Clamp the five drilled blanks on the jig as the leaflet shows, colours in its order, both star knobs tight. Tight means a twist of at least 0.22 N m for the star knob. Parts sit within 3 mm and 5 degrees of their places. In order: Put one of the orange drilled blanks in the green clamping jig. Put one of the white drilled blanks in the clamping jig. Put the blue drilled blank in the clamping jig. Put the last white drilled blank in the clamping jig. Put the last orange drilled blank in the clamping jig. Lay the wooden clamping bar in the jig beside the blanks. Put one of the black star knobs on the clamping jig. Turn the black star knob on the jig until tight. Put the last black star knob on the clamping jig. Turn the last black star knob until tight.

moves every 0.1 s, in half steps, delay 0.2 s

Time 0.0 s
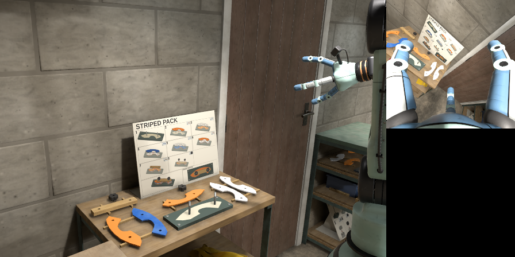C516 R592535517422530555556492583142t500418647i571541647m429541647e596495411

hold
B504501498
B514504491
B528508483
B541512476
B551515470
B556516466
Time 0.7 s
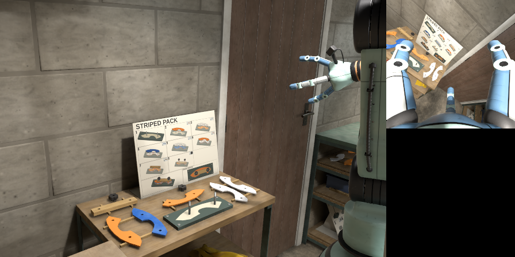C516 R583535521425529560560492579142t500418647i571541647m429541647e584495415

B557515465
B555515467
B550514470
B542512475
B529508482
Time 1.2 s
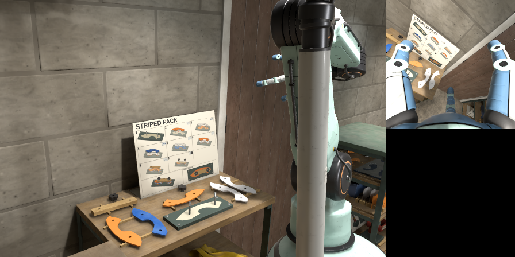C516 R565535532433530568569492572142t500418647i571541647m429541647e551494427

B515504490
hold
hold
hold
hold
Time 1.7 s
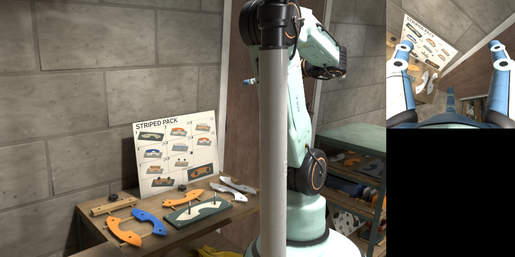C516 R561535536435530570572492569142t500418647i571541647m429541647e543495431

hold
hold
hold
R494506499494502503500t500505500i495497500m505497500
R489508498t500512500i490494500m510494500
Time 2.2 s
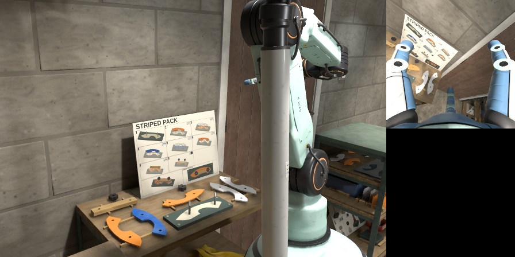C516 R561535536435530570572492569142t500418647i571541647m429541647e543495431

Ri490494500m510494500
Rt500510499i491495499m509495499
Rt500506500i491495500m509495500
Rt500505500i490495500m510495500
Rt500505500i490494500m510494500
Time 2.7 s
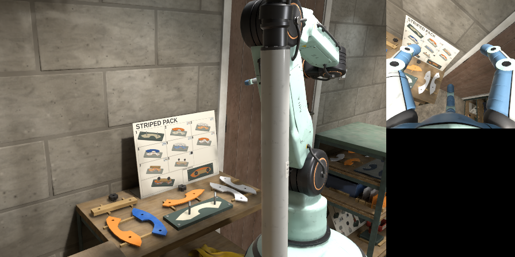C516 R559536536435531570572495569116t500433647i557533647m443533647e543495430

Rt500507500i490494500m510494500
Rt500508500i490494500m510494500
Rt500508500i490494500m510494500
Rt500508500i490494500m510494500
Rt500508500i490494500m510494500
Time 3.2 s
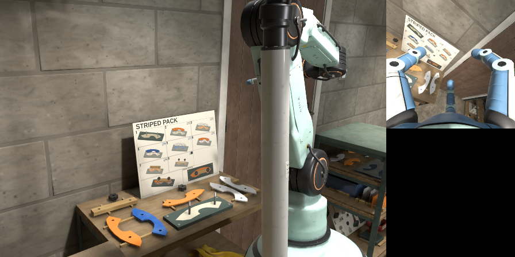C516 R559536536435531570572495569087t500443647i542524647m458524647e543495430

Rt500509500i490494500m510494500
Rt500511500i495497500m505497500
Rt500512500i495497500m505497500
Rt500512500
Rt500506499i490494497m510494497
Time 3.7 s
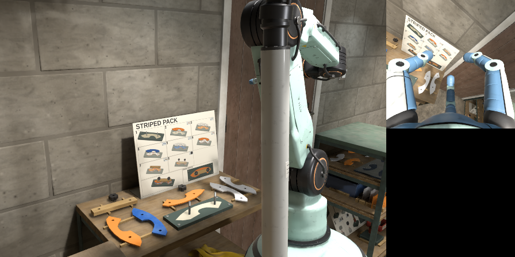C516 R559536536435531570572495569060t500458647i531518647m469518647e543495430

Rt500503500i499500500m501500500
R497508501495500501500t500502500
R488526497480502507500
R476550490463504511500t500502500
R458578478443506515500
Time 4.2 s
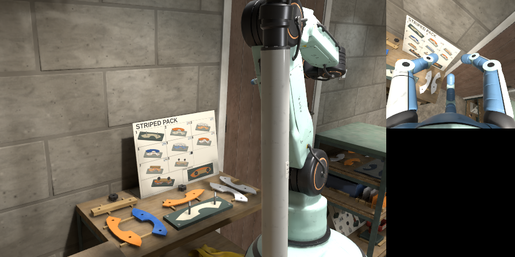C516 R558539535435534568573501569051t500466647i528516647m472516647e544495430

R447598467425510517500
R450602459420516511500
R458596457424520504500
R466584459432524497500
R475572464441528491500
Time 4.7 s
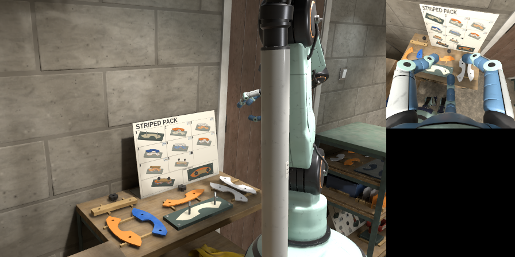C516 R546565526436563544577548542051t500466647i529517647m471517647e552494425

R479562469448530486500
R483550478458532485500
R485540489468534484500
R484532500475536483500
R478524510483536485500
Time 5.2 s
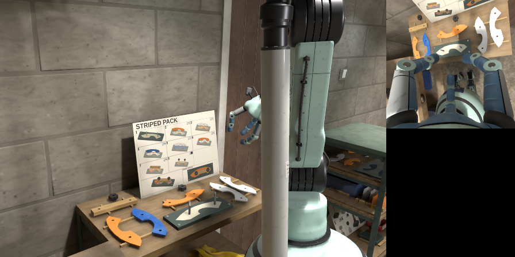C516 R540582519455585526588547496051t500467647i529517647m471517647e563492423

R470518520490536489500
R458514529496534495500
R445508535501534498500
R431502539502532504500
R415496538506528510500
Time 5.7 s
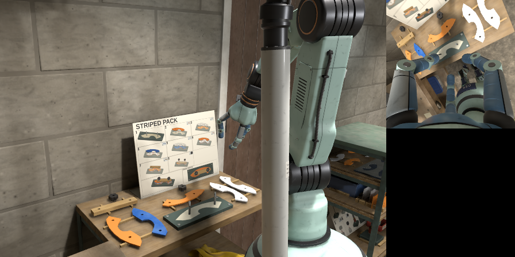C516 R531587525472591530585539463051t500467647i529517647m471517647e572490432

R402492533509524517500
R403490524508520518500
R424490516507514516500
R454492508503508511500
R478496501
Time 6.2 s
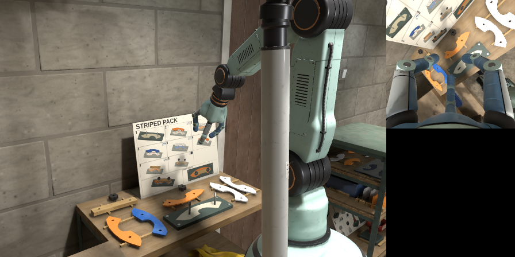C516 R507585533469585542570550450051t500467647i529517647m471517647e571489446

R496500500501500503500
hold
hold
hold
hold
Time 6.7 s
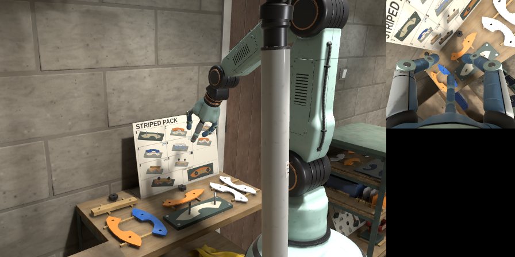C516 R504584533467584542568552449051t500467647i529517647m471517647e571489447

R503506499
R503518499e500516500
R501532498e501532498
R502542497e501546498
R504544498500500500500e500548500
R499548502e499546502
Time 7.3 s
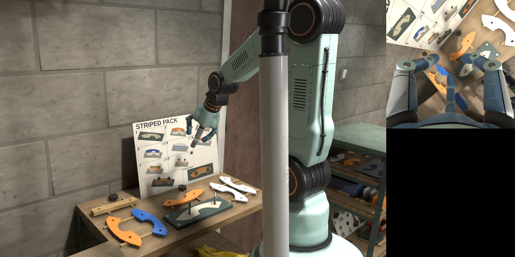C516 R504591533467585542568552449051t500467647i529517647m471517647e570494447

R496546502e500544500
R497540501e501542498
R500534500e502542497
R499534502e502540497
R499538502e501540498
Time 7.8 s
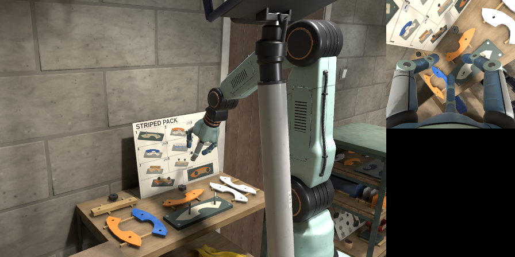C516 R504603533467585542569552449051t500467647i529517647m471517647e570506447

R499542502e500540500
R500540500e500540500
R500538500e501540498
R499538502e500540500
R499542502e497540501
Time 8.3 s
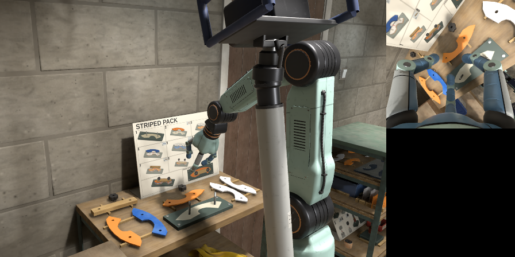C516 R504614533467585542569552449051t500467647i529517647m471517647e570518447

R500544500e497540501
R500542500502500501500e498540499
R500534500e500540496
R500522500e504534493
Re503518495
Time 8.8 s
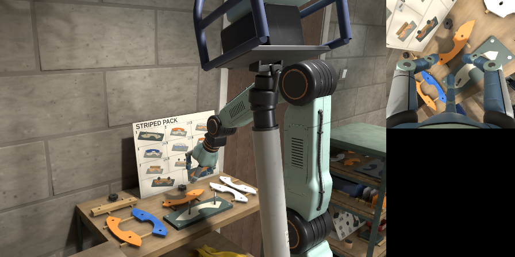C516 R504625534467584542568553449051t500467647i529517647m471517647e570529446

hold
hold
hold
hold
R496508502495500497500
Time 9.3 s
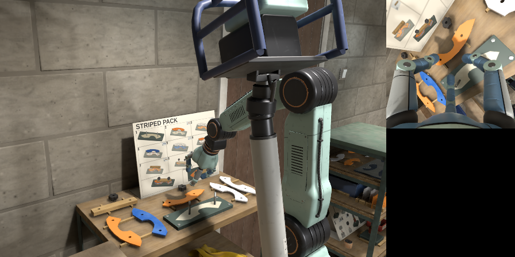C516 R504626534467584542568553449051t500467647i529517647m471517647e570531446

R494518506489500491500
R487532514481500484500
R482542519473498479500
R478548522468498475500
R478552522467498474500
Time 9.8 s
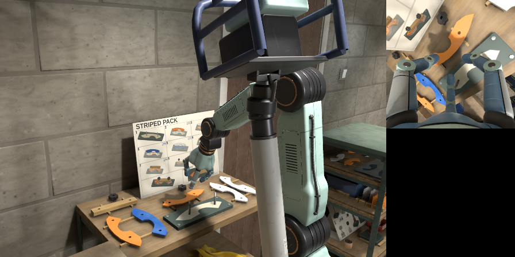C516 R502632536476592530574537444051t500467647i529517647m471517647e562532456

R479550520468498475500
R482546519470500476500
R486536515478500482500
R489524510485500489500
R496510502
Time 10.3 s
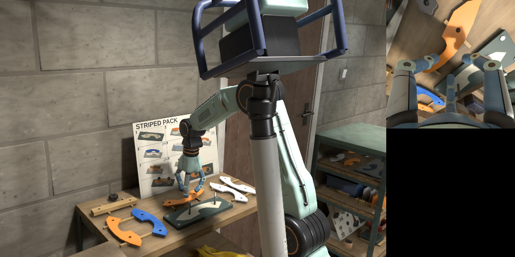C516 R497645540498600503579503439051t500467647i529517647m471517647e545541478

R500504500
hold
hold
R500508500500498500500
R500516500
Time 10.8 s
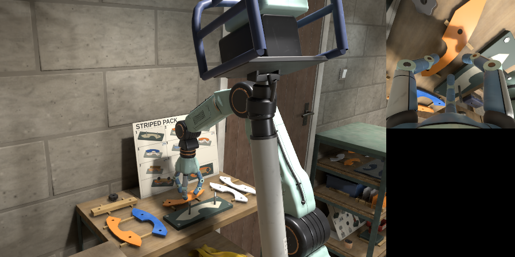C516 R497646541500600500579500438051t500467647i529517647m471517647e544543480

R500524500
R500528500
R500526500
R500520500
hold
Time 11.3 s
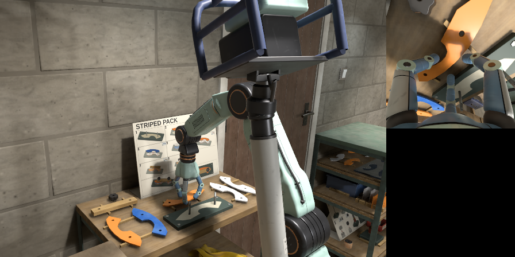C516 R497652541500600500579500439051t500467647i529517647m471517647e542545482

hold
hold
Rt500505500i495497500m505497500
hold
Rt500505500
Rt500505500i495497500m505497500
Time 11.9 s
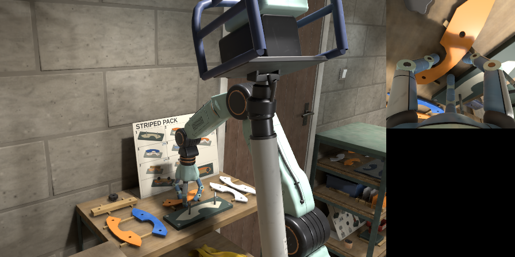C516 R497654541500600500579500439047t500469647i527516647m473516647e542545482

Rt500505500i495497500m505497500
Rt500502500i495497500m505497500
Rt500499500i499499500m505497500
Rm505497500
Rm505497500
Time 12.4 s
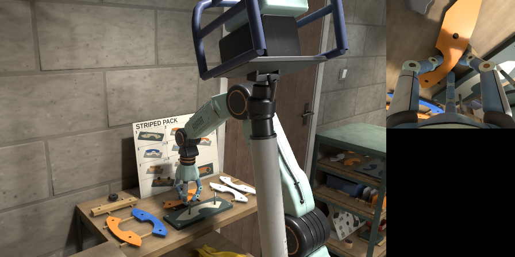C516 R497654541500600500579500439033t500474647i521513647m480512647e542545482

Rt500503499i496497498m503498498
Rt500509497i490493495m508495495
Rt500514495i484490492m513492492
R500494500t500514495i485491493m514490492
R500480500t500514494i490492495m511490493
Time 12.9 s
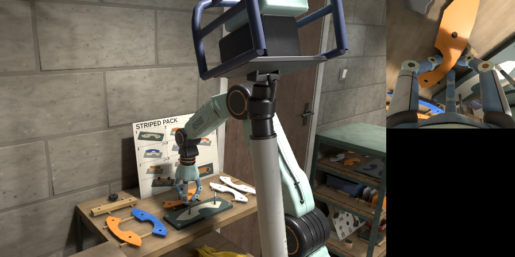C516 R497654541500600500579500439024t500474646i515510644m487510645e542545482

R501458498500498500500t500515494i496493498m505490496
R500432496500496500500t500515494i499493498m502490497
R500428493500480500500t500514494i499492498m501490497
R501442491500456500500i498491497m501489497
R500466493498434499500
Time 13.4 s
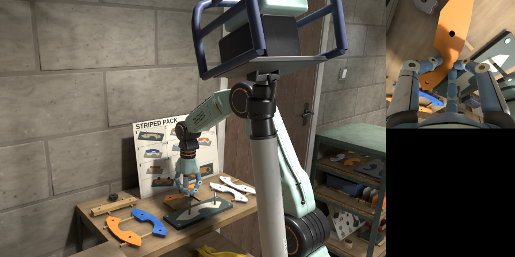C516 R497642540499600500581501442019t500474646i510509643m492509643e545541477

R500486493498416499500t500515494i499491498m500488498
R500498493500408500500
R500500493500404500500
R501500491498404499500
R501500491497404501500t500516493i501492498m500488496
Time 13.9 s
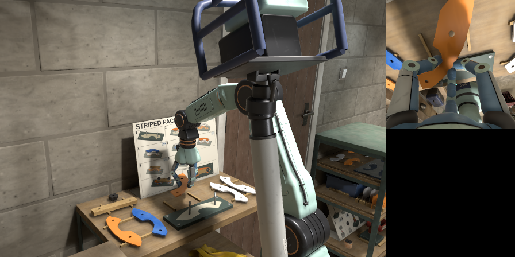C516 R497636538500600500600500510019t500473647i510508643m491508644e547540475

R500500493499402502500
R500500493499404502500
R501500491500404500500t500517493i502491499m499489498
R501500491500404500500
R501500491497404501500
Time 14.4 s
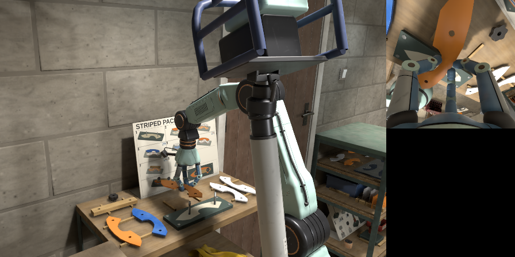C516 R497636535500600500553500585019t500473647i511508643m491507643e548539474

R501498494497404501500
R501498494500408500500
R500500493500410500500
R500500493500422500500
R500500496498446499500
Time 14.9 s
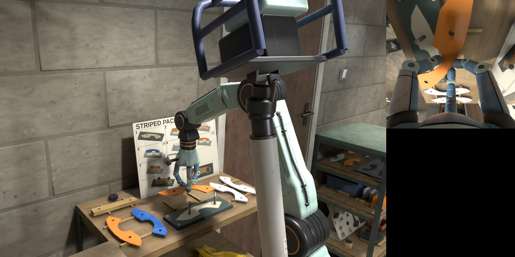C516 R497636533500600500467500594019t500473647i511507644m490507644e548539472

R501500498498470499500
hold
hold
hold
R507502495499500502500
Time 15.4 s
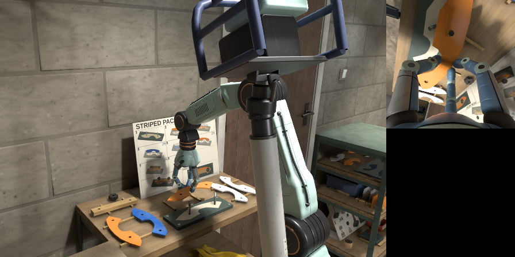C516 R497636533501600500436500576019t500473647i511507644m490507644e549539472

R517502491
R528504484498502503500
R536504482496504502500
R532504484
R520502489499502502500
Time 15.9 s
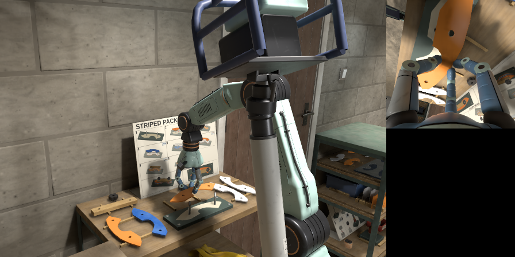C516 R502637530499600499436500577019t500473647i511507644m490507644e552537469

R510502494
R504500498498500499500
hold
hold
R499502502
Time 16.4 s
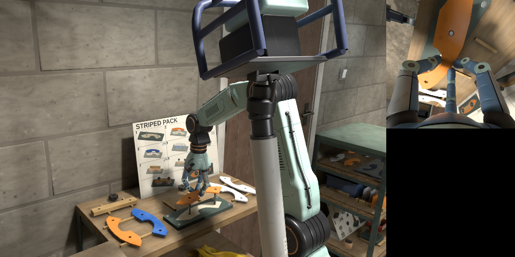C516 R506637528498600497437501578019t500473647i511507644m490507644e553536467

R501504503
R501508503
R500510500
R500510500
R500508500
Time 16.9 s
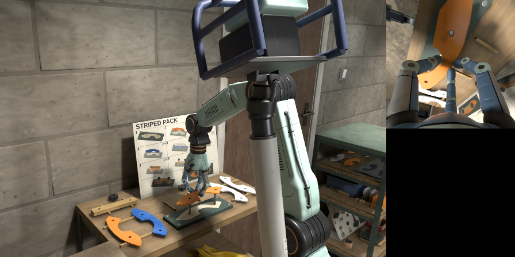C516 R506639528498600497437501578019t500473647i511507644m490507644e553536468

hold
R500502500
hold
hold
R500506500
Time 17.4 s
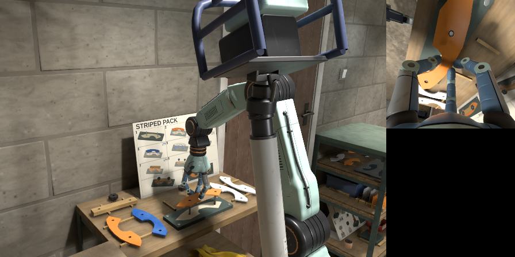C516 R506640528498600497437501578019t500473647i511507644m490507644e552536469

R500512500
R500524500
R500534500
R500538500
R500536500
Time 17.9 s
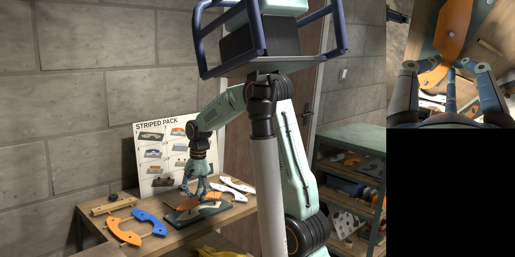C516 R506645528498600497437501578019t500473647i511507644m490507644e551537471

R500524500
R500512500
R501506498
R500502500
hold
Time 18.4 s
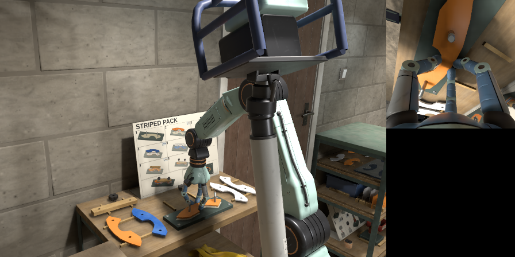C516 R506651528498600497437501578019t500473647i511507644m490507644e549539473

hold
Rt500513495i501493499m502495499
R500498500t500505499i501498500m500497500
Rt500499500i501501500m499500500
Rt500497500i503501500m496501500
Rt500495499i505502500m494502500
Rt500485499i521511502m476512502
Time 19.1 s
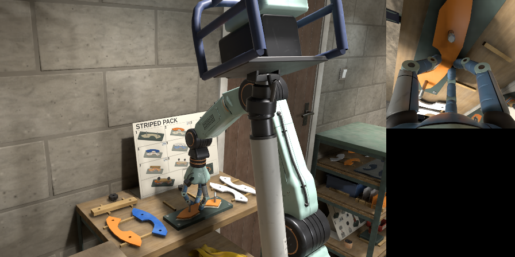C516 R506651528498600497437501578022t500471647i512508644m491508644e549539473

Rt500487499m477511502
R502496501502502501500t500495500m483509502
R509482508508510507500t500502500
R520464517515522514500m498501500
R534438529527540525500m499500500
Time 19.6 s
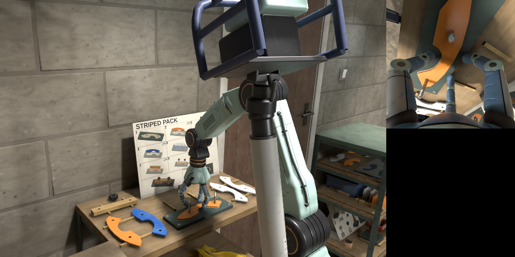C516 R506650529498600498438500579061t500458646i532519646m468519646e551538471

R544426540536552533500i501500501
R551432544539558537500
R550456545534558536500
R550482550523558532500
R551504551508558526500
